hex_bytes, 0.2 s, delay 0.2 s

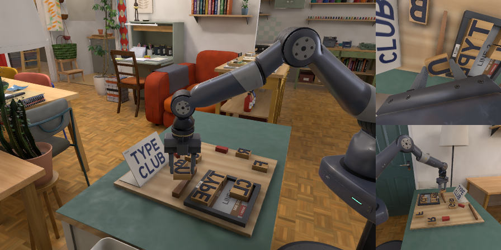R -9 446 688, 0 100 0, 100 0 2, 55. Base. Camera 540, 1 39 92, 100 -2 0

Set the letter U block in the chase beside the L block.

7178C97FA7F57F8365979800800800
